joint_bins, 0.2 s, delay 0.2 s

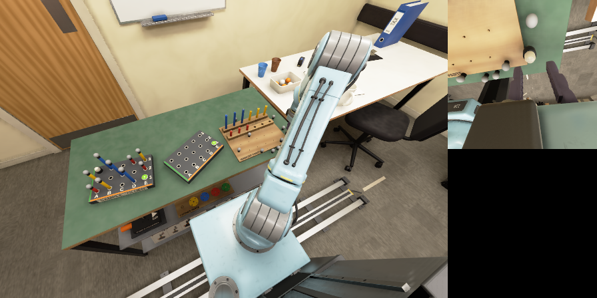R joints 54 41 4 104 -14 41 -59, 383 -398 81, 1 0 -100, 1 -100 0, 36. Torso joints 480. Camera 6 153 698, 52 -25 -81, -43 -90 0

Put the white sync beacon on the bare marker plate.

128 128 128 128 128 128 128 128 128
